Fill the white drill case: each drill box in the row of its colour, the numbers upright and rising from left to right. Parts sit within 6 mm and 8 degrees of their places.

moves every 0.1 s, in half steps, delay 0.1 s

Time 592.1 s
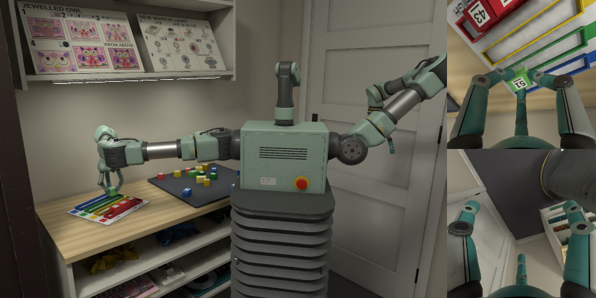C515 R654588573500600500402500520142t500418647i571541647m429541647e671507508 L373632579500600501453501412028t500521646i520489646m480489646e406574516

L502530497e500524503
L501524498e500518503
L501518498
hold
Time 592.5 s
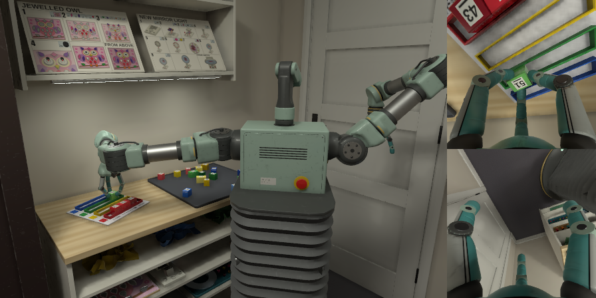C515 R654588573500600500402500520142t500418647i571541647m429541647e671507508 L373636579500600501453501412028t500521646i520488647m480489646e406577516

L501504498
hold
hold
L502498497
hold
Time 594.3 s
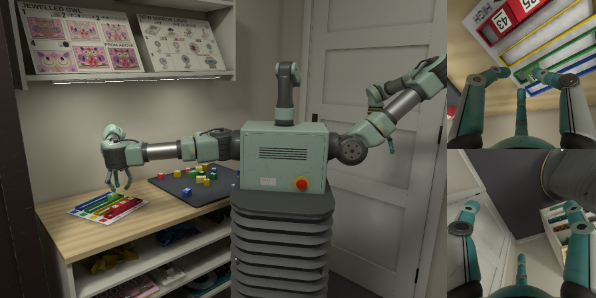C515 R654588573500600500402500520142t500418647i571541647m429541647e671507508 L387629584499600501446501416044t500530647i527484647m474485647e406575516

L673484564498530499500e495502549
L677488565498530499500e495498566
L677490565500530497500e497496583
L675492564500528497500
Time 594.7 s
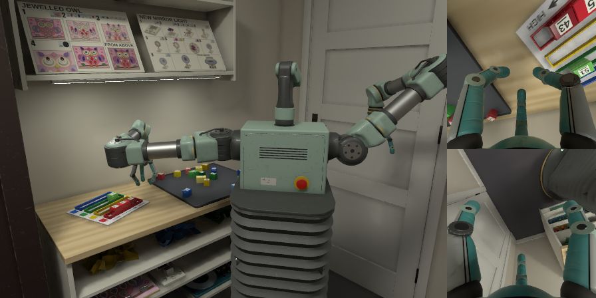C515 R654588573500600500402500520142t500418647i571541647m429541647e671507508 L410627593499600501435500424046t500531647i527484647m473485647e406575521

L675490564501528498500
L675492564500530500500
L675494564500530500500
L675496564498530499500
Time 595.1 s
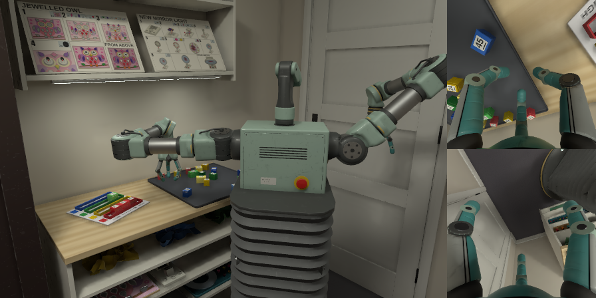C515 R654588573500600500402500520142t500418647i571541647m429541647e671507508 L437626604499600501424500435046t500531647i527484647m473485647e406572538

L675498564500530497500
L678500563500530497500
L677500565501530498500e580466669
L677502565501530498500e595468666
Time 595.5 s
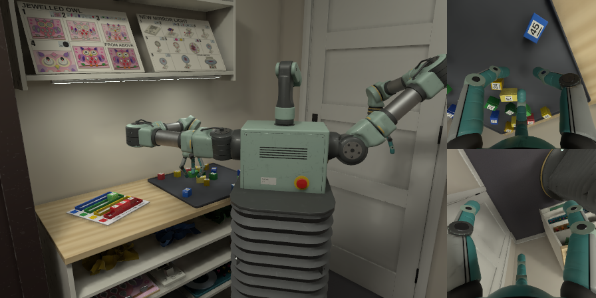C515 R654588573500600500402500520142t500418647i571541647m429541647e671507508 L468626615499600500414499450046t500531647i527484647m473485647e415565569

L675502564501530498500e610472659
L675506564500528497500
L672506561500528497500
L662508558501526498500
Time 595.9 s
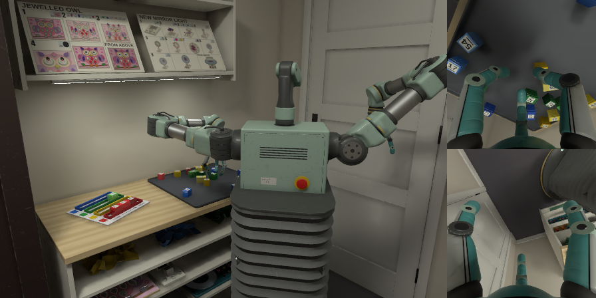C515 R654588573500600500402500520142t500418647i571541647m429541647e671507508 L495627625500600500407500463046t500531647i527484647m473485647e433561592

L642510551501524498500
L612512541501520498500
L584514529501514498500
L552512517501510498500
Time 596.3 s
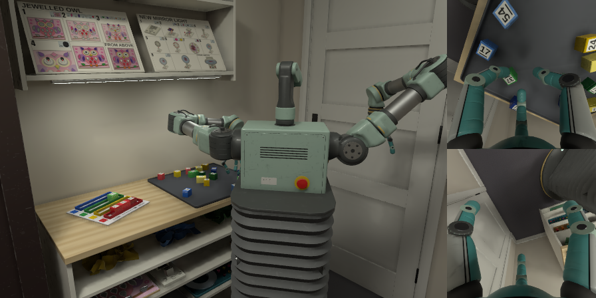C515 R655588573500600500402500520142t500418647i571541647m429541647e671507508 L515629633500600500403500474046t500531647i527484647m473485647e450562606

L528508509
L512504504
L504502501
L501500498500500500500
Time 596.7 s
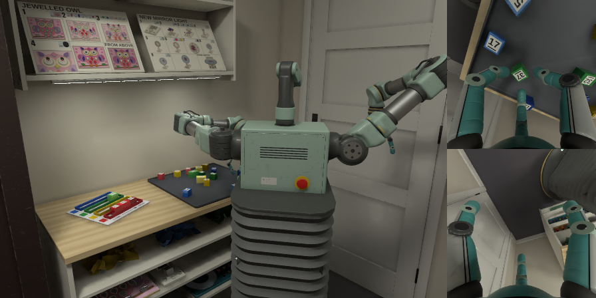C515 R654588573500600500402500520142t500418647i571541647m429541647e671507508 L518631634500600500403500477046t500531647i527484647m473485647e453563608

hold
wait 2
L498498499
L499502502500498500500
L499508504500494500500
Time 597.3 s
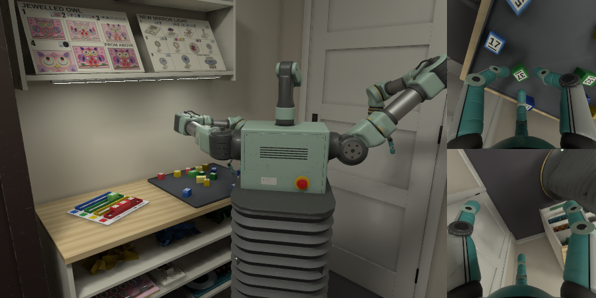C515 R654588573500600500402500520142t500418647i571541647m429541647e671507508 L518631634500600500403500476046t500531647i527484647m473485647e454563608

L498516506500492500500
L499522504
L499526502
L498528499
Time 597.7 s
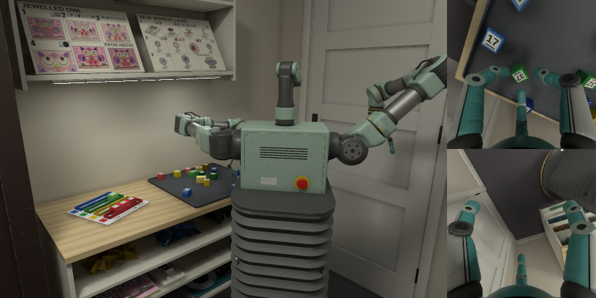C515 R654588573500600500402500520142t500418647i571541647m429541647e671507508 L518634635500600500404500473046t500531647i527484647m473485647e454564608

L498528499t500491500i492505500m507504500
L498522499t500487500i489506500m510506500
L498514499t500487500i489506500m511506500
Lt500494500i495503500m509505500
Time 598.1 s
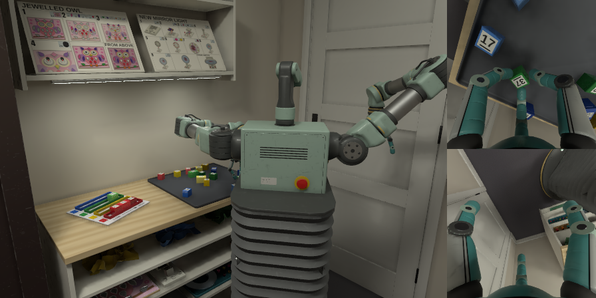C515 R654588573500600500402500520142t500418647i571541647m429541647e671507508 L518638635500600500404500473030t500521647i520488647m479488647e454567608

Lt500499499i497502498m503501498
Lt500497497i492503496m507503496
Lt500493496i488505494m511504494
Li487506494m512505494
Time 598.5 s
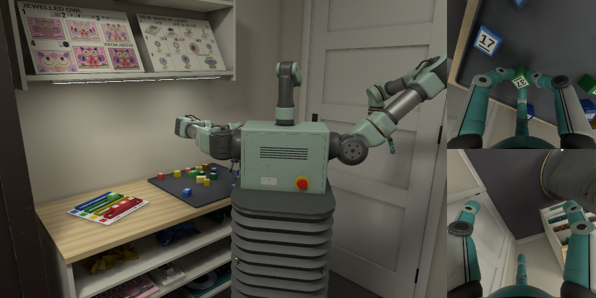C515 R654588573500600500402500520142t500418647i571541647m429541647e671507508 L519638635500600500404500473025t500517646i520490647m480490646e454568608

Lm512505495
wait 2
L500478497
L497456498
L488428493500498500500e489452491
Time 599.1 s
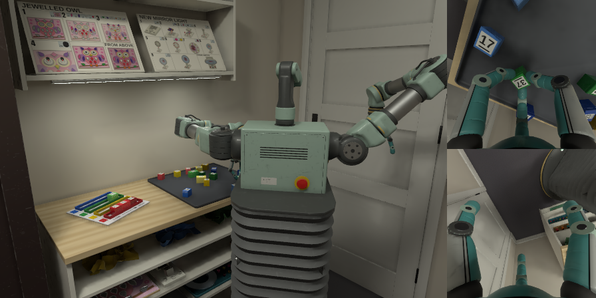C515 R654588573500600500402500520142t500418647i571541647m429541647e671507508 L518638635500600500404500473024t500517645i519491646m480491646e454568608

L469414484500494500500e470448480
L427422467500488500500e436454456
L384444447500482500500
L351466434500478500500
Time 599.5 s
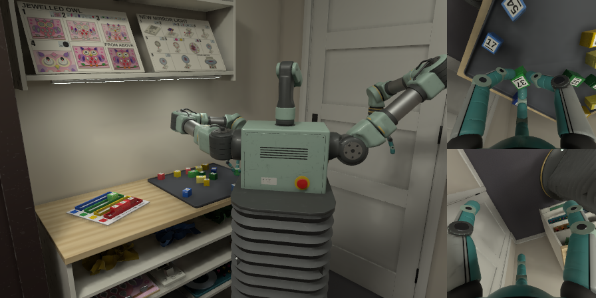C515 R655588573500600500402500520142t500418647i571541647m429541647e671507508 L513626632500600500405500470024t500517645i519491646m480491646e450561605

L335480426500476500500
L331486424500474500500
L330490423500474500500
L333492422500474500500
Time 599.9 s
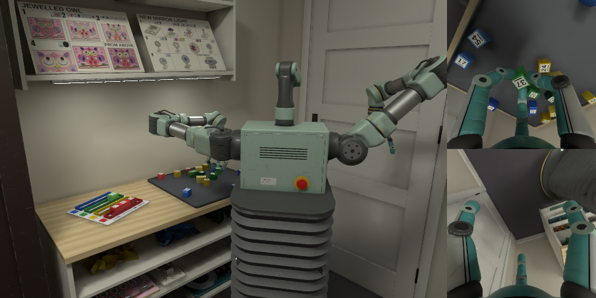C515 R654588573500600500402500520142t500418647i571541647m429541647e671507508 L487623622500600501409501458024t500517645i519491646m480491646e429560588

L331494424499474502500
L333494422499474502500
L331496424499474502500
L333496422499474502500
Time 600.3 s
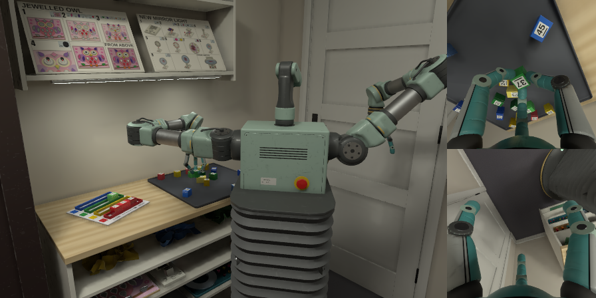C515 R654588573500600500402500520142t500418647i571541647m429541647e671507508 L458622609501600501417501444024t500517645i519491646m480491646e410567557

L330498423499474502500i487504495m512504496
L330498423499474502500e479546353
L330500423499474502500
L331502424499474502500
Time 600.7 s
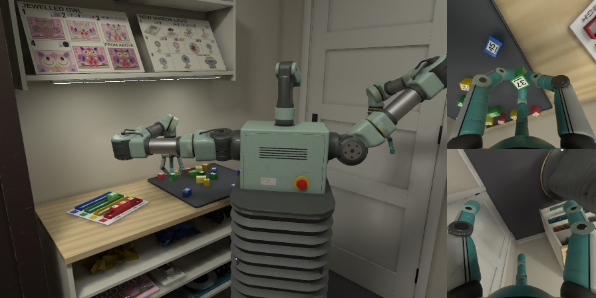C515 R654588573500600500402500520142t500418647i571541647m429541647e671507508 L435622599501600501425501434024t500516645i519490646m480490647e406572538

L331502424499474502500
L330502423499474502500m513504495e506506406
L330502423499474502500e507502425
L330506423499474502500e508500440
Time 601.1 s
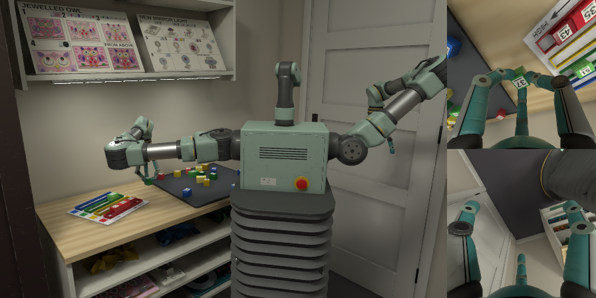C515 R654588573500600500402500520142t500418647i571541647m429541647e671507508 L409623588501600500434501425024t500516645i519490646m480490647e406576521

L331508424499474502500
L345510429500476503500
L363512438500478503500
L392512450500482503500
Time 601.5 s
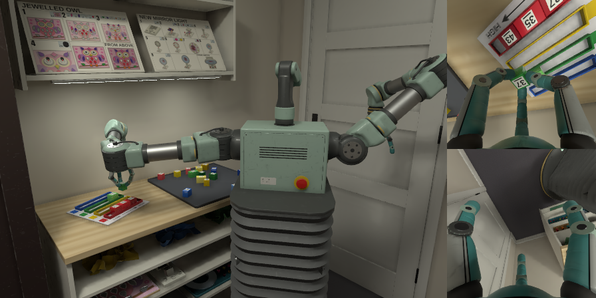C515 R654588573500600500402500520142t500418647i571541647m429541647e671507508 L383625577501600500445501416024t500516645i519490646m480490647e407575512

L420512464
L450508477500492503500
L473506487
L488504493
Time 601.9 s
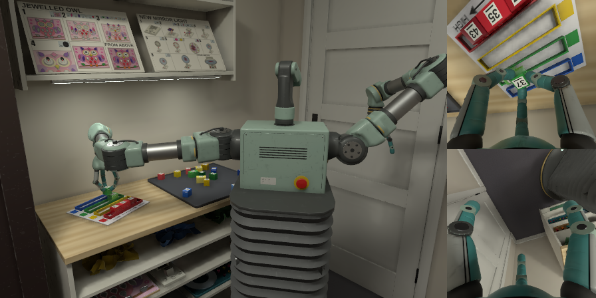C515 R654588573500600500402500520142t500418647i571541647m429541647e671507508 L370627572501600500451501413024t500516645i519490646m480490647e407574512

hold
hold
L500498497
Lt500495498m514504494
hold
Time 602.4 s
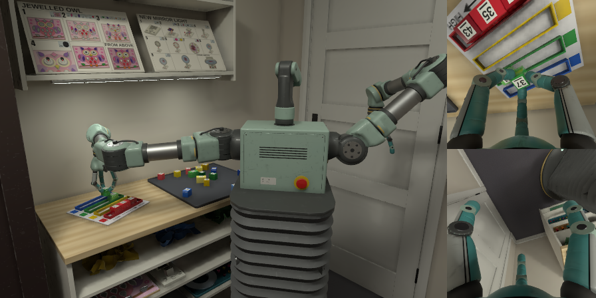C515 R654588573500600500402500520142t500418647i571541647m429541647e671507508 L369628571500600500452500412024t500516645i519490646m480490647e407575512

hold
L502510497504500498500
L501522496507500498500e503526492
L502532497
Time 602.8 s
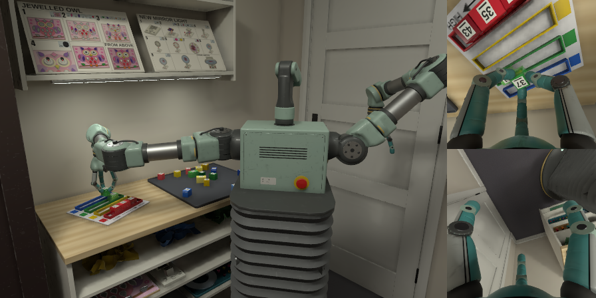C515 R654588573500600500402500520142t500418647i571541647m429541647e671507508 L369628571500600500452500413024t500516645i519490646m480490646e407575512

L503534500506502499500
L503534502
L503530502
L503524502
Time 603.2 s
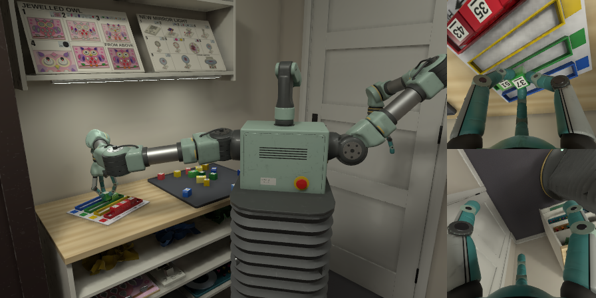C515 R654588573500600500402500520142t500418647i571541647m429541647e671507508 L369634571501600503451504413024t500516645i519490646m480490646e407580511

L503516500
L501510498
hold
L501502498
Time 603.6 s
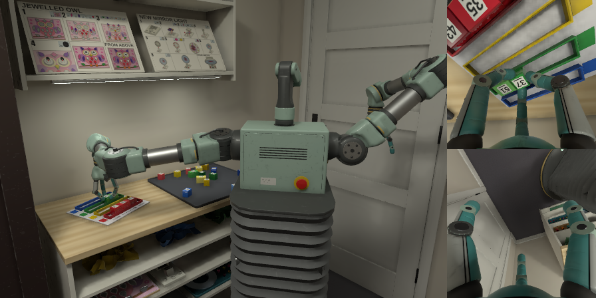C515 R654588573500600500402500520142t500418647i571541647m429541647e671507508 L369637572501600504451504413024t500516645i519490646m480490646e408581511

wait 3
L501498498t500498499i493502497m507502497
L501496498t500501500i499500500m501500500
Lt500502500i501499500m499499500
L501490498t500503500i502499500m498499500
L501476498t500504500i503498500m497498500
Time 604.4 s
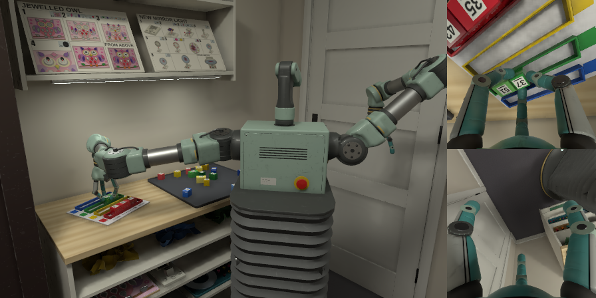C515 R654588573500600500402500520142t500418647i571541647m429541647e671507508 L369637572501600504451504413028t500518645i521489647m479489647e408581511

L506458502t500500499i500500499m500500499
L529448517500512500500t500509501i506496500m494496500
L561450539499524502500t500510501i505496500m496496500e496484512
L597458564499540502500
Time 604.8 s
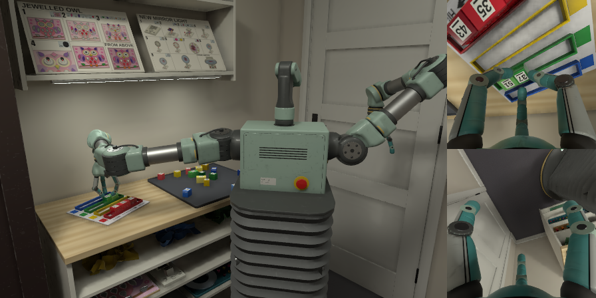C515 R654588573500600500402500520142t500418647i571541647m429541647e671507508 L371632573501600504449504414036t500524646i524487646m476487646e407579511

L625468583500550503500
L644476595500558503500t500502500
L650484600499562502500
L653488602499564502500e492488582
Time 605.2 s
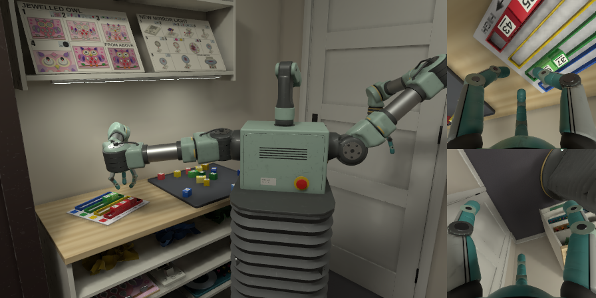C515 R654588573500600500402500520142t500418647i571541647m429541647e671507508 L390627586500600503428502430045t500530646i527485647m473485647e406577515

L653490602500564500500e495486599
L655492601500564500500e499482610
L655492601500564500500e505474622
L655494601500562500500e512470633
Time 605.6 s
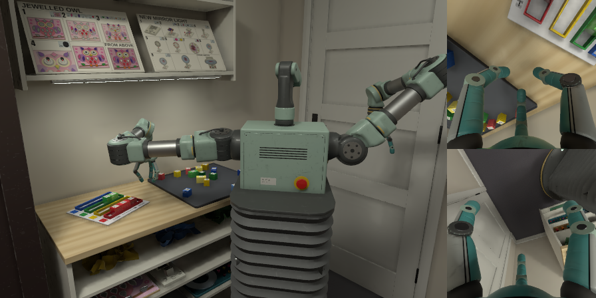C515 R654588573500600500402500520142t500418647i571541647m429541647e671507508 L413626602500600502409501459046t500531646i527485647m473485647e406574529

L653496602500562500500
L653498602500562500500
L653498602500564500500
L655500601500564500500e559460653
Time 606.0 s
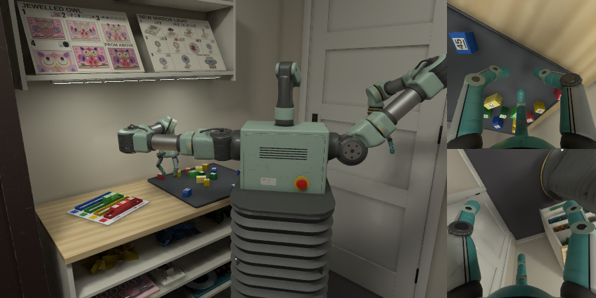C515 R654588573500600500402500520142t500418647i571541647m429541647e671507508 L440626620500600501400500495046t500531646i527485647m473485647e410568556

L655502601500564500500e571466655
L653502602500562500500e585466653
L650506600500562500500e597480650
L641510592500558500500e601488635
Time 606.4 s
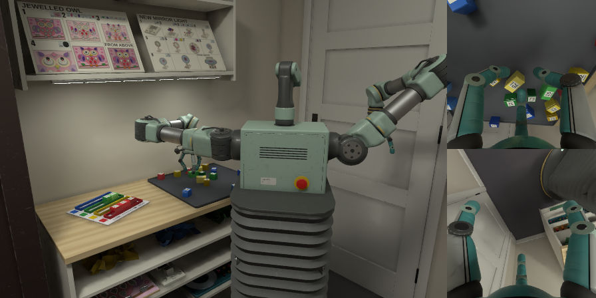C515 R654588573500600500402500520142t500418647i571541647m429541647e671507508 L461627634500600501403500525046t500531646i527485647m473485647e418564573

L625512580500552500500e597492614
L598514563500540500500
L573512546500530500500
L547510528501518498500
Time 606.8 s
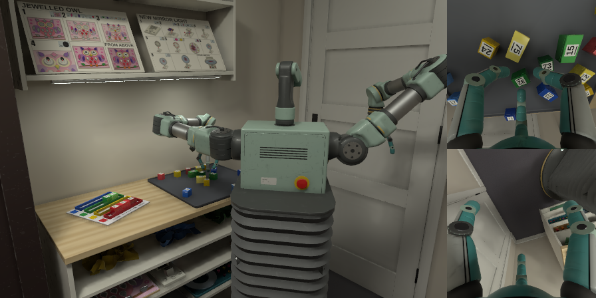C515 R654588573500600500402500520142t500418647i571541647m429541647e671507508 L481630648500600500414500551046t500531646i527485647m473485647e435562594

L526508515501512498500
L512504507
L503502502
hold
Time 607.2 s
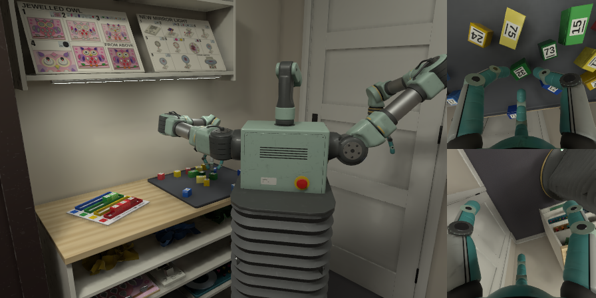C515 R654588573500600500402500520142t500418647i571541647m429541647e671507508 L484631650500600500417500556046t500531646i527485647m473485647e438562597

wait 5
L498498496
hold
hold
hold
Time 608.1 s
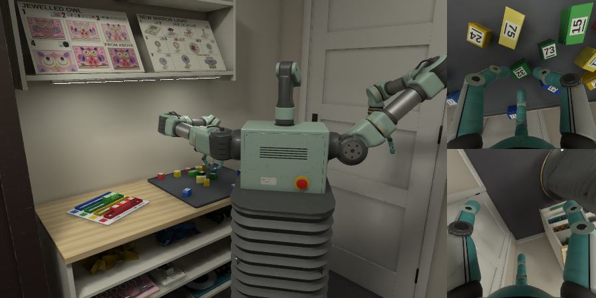C515 R654588573500600500402500520142t500418647i571541647m429541647e671507508 L484631650500600500417500556046t500531646i527485647m473485647e438563597

L497512498500494500500
L495526494500490500500
L495536494
L496536495t500497500i496502500m504502500
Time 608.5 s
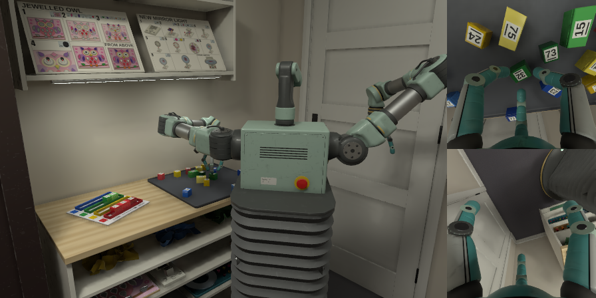C515 R654588573500600500402500520142t500418647i571541647m429541647e671507508 L484634649500600500415500553046t500531646i527485647m473485647e438564597

L500528497t500489500i490506500m510506500
L500520497i490506500
Lt500498500i497502499m503502499
Lt500497498i493503496m507504496
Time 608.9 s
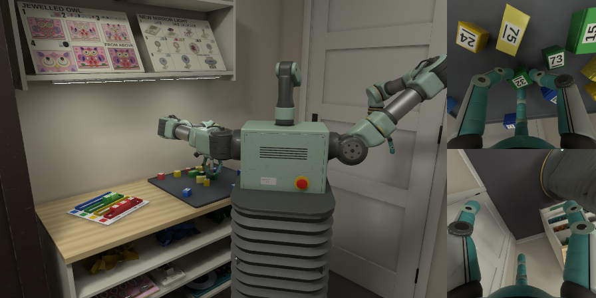C515 R654588573500600500402500520142t500418647i571541647m429541647e671507508 L483638649500600500415500552030t500523647i521489647m480489647e437566597

Lt500494497i489505495m510505495
Lt500493497
hold
Lm510504496
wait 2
L500478500
L497456498
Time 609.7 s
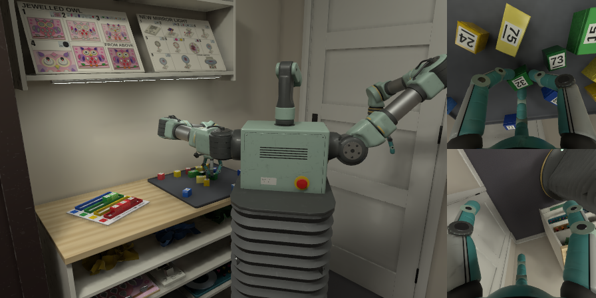C515 R654588573500600500402500520142t500418647i571541647m429541647e671507508 L483639649500600500415500552028t500522645i520490646m480490646e437567597

L489428491502496501500
L474414478502488501500
L438424450500474500500
L401444425500460500500
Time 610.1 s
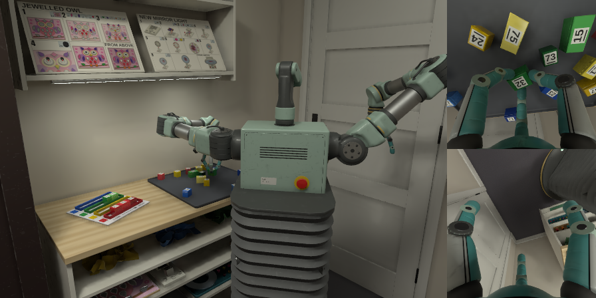C515 R654588573500600500402500520142t500418647i571541647m429541647e671507508 L482631648500600500414500551028t500522645i520490646m480490646e436563595

L370466403500450500500
L357480393500444500500
L354486391498442499500
L355490389498440499500
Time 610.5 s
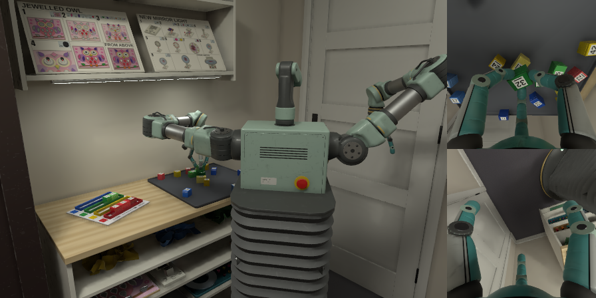C515 R654588573500600500402500520142t500418647i571541647m429541647e671507508 L462623634500600501403500526028t500522645i520490646m480490646e418563574

L355492389500440500500
L355494389499440502500
L355496389499440502500
L355496389499440502500e471546360
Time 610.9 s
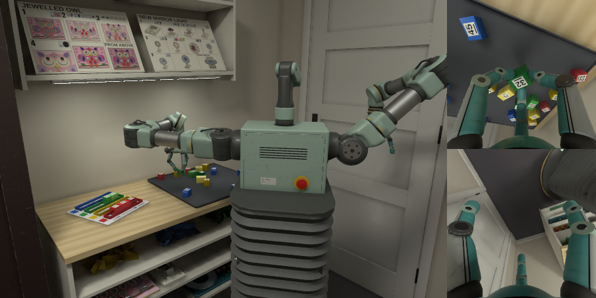C515 R654588573500600500402500520142t500418647i571541647m429541647e671507508 L442622620501600501400501498028t500522645i520490646m480490646e410567556

L354498388499440502500
L354500388500442500500
L355502389498442499500
L355502389498442499500
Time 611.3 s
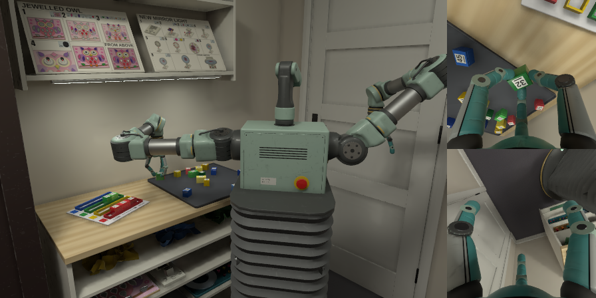C515 R654588573500600500402500520142t500418647i571541647m429541647e671507508 L416622601500600501407501463028t500522645i520490646m480489646e406575529

L355502389499440502500e506518406
L354502388499440502500e509514416
L354504388499440502500e510512427
L357508391499442502500e509504442
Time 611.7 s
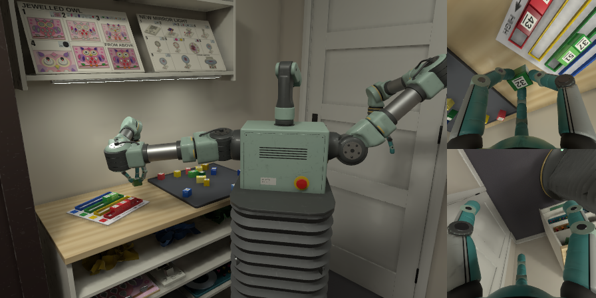C515 R654588573500600500402500520142t500418647i571541647m429541647e671507508 L396623587501600501421501439028t500522645i520490646m480489646e406577518

L368512396499446502500e507492455
L384512409499452502500e506486466
L407512427499462502500
L433512446500472503500
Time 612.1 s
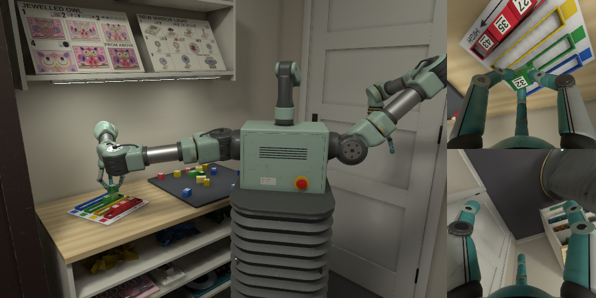C515 R654588573500600500402500520142t500418647i571541647m429541647e671507508 L375625571501600500443501418028t500522645i520490646m480489646e407577510

L458510466500482503500
L476508479
Li490504496m510503497
L495502494500498500500
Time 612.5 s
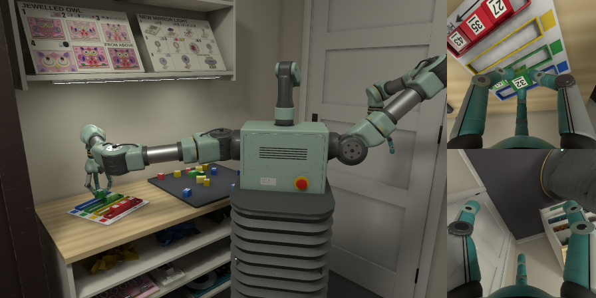C515 R654588573500600500402500520142t500418647i571541647m429541647e671507508 L366627564500600500454500411028t500522645i520489646m480489646e408577508

hold
L501498498
hold
hold
hold
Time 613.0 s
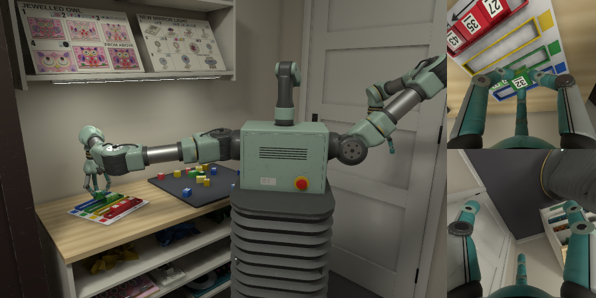C515 R654588573500600500402500520142t500418647i571541647m429541647e671507508 L365628564500600500454500411028t500522645i520489646m481489646e408577508

hold
L503496500
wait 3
L502508497504500501500
L504518498507498498500
